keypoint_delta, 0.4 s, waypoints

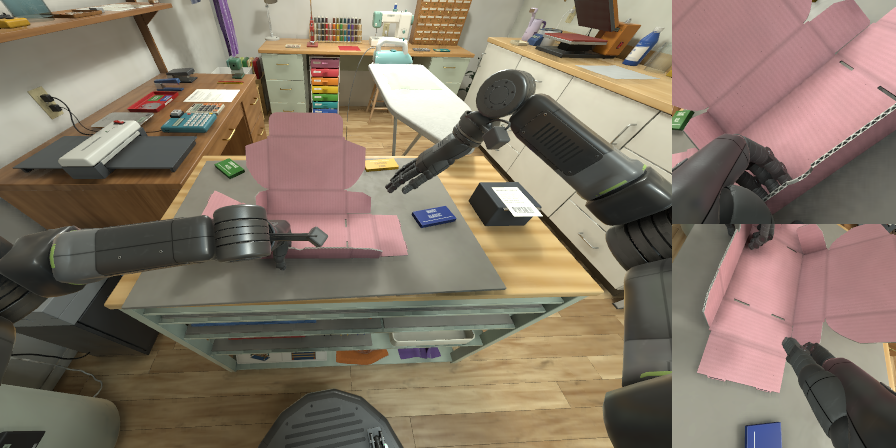R 239 341 408, 28 96 -10, -90 30 31, 29, tips 56 104 74, 26 143 97, 4 154 102, -18 145 97, -40 123 86. L -111 440 292, -1 100 -5, 2 -5 -100, 31, tips 15 -25 124, 21 -71 125, 4 -72 125, -12 -71 122, -28 -73 109. Base. Head -9 39. Camera 468, 2 74 67, 100 -2 0

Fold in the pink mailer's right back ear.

R500500501496501501504499498t500500500i500501500m500500500r500500500l500501499 L500501503498501530499498467t505461484i500522494m500514497r500507500l500508500 B500500500
